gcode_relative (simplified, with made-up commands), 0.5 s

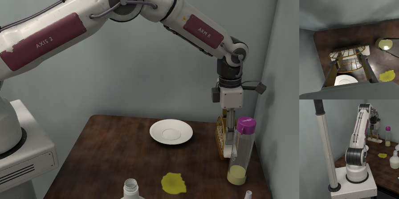R 636 -280 60, 7 -6 -100, -64 -77 0, 51. Camera -23 -737 617, 53 69 -49, 80 -61 0

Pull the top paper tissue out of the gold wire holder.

G91 G1 X-0.8 Y0.6 Z-4.1 A0.0 B0.0 C0.0 S26.2
